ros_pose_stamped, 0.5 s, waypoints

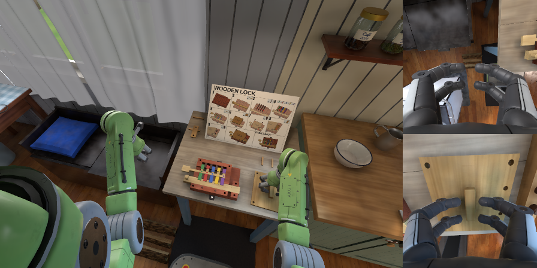R 497 -210 847, 0 0 -100, -6 -100 0, 28, tips 18 -22 131, 18 23 131, -18 23 131, -18 -22 131. L 454 380 982, 16 8 -98, -11 -99 -9, 15, tips 18 15 131, 18 -16 130, -18 -16 131, -18 16 131. Base. Camera 107 19 1655, 61 15 -78, 24 -97 0
right_pose: {position: {x: 0.4970, y: -0.2104, z: 0.8473}, orientation: {x: -1.000, y: 0.029, z: 0.002, w: 0.001}}
right_gripper: {position: 0.0285}
right_thumb: {thumb_x: 0.0182, thumb_y: -0.0219, thumb_z: 0.1310}
right_index: {index_x: 0.0184, index_y: 0.0225, index_z: 0.1310}
right_middle: {middle_x: -0.0184, middle_y: 0.0226, middle_z: 0.1311}
right_ring: {ring_x: -0.0184, ring_y: -0.0224, ring_z: 0.1308}
left_pose: {position: {x: 0.4538, y: 0.3804, z: 0.9816}, orientation: {x: -0.994, y: 0.061, z: -0.077, w: 0.043}}
left_gripper: {position: 0.0150}
left_thumb: {thumb_x: 0.0184, thumb_y: 0.0153, thumb_z: 0.1307}
left_index: {index_x: 0.0184, index_y: -0.0157, index_z: 0.1304}
left_middle: {middle_x: -0.0184, middle_y: -0.0157, middle_z: 0.1308}
left_ring: {ring_x: -0.0184, ring_y: 0.0156, ring_z: 0.1307}
base: {forward: 0.0000, left: 0.0000, turn_left: 0.000}

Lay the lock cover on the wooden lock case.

right_pose: {position: {x: 0.4989, y: -0.2099, z: 0.8313}, orientation: {x: -1.000, y: 0.030, z: -0.002, w: 0.000}}
right_gripper: {position: 0.0159}
right_thumb: {thumb_x: 0.0182, thumb_y: -0.0149, thumb_z: 0.1310}
right_index: {index_x: 0.0184, index_y: 0.0163, index_z: 0.1310}
right_middle: {middle_x: -0.0184, middle_y: 0.0154, middle_z: 0.1312}
right_ring: {ring_x: -0.0184, ring_y: -0.0162, ring_z: 0.1308}
left_pose: {position: {x: 0.4538, y: 0.3809, z: 0.9814}, orientation: {x: -0.994, y: 0.060, z: -0.076, w: 0.041}}
left_gripper: {position: 0.0149}
left_index: {index_x: 0.0184, index_y: -0.0158, index_z: 0.1304}
left_middle: {middle_x: -0.0184, middle_y: -0.0160, middle_z: 0.1307}
left_ring: {ring_x: -0.0184, ring_y: 0.0159, ring_z: 0.1306}
base: {forward: -0.0001, left: 0.0002, turn_left: 0.000}
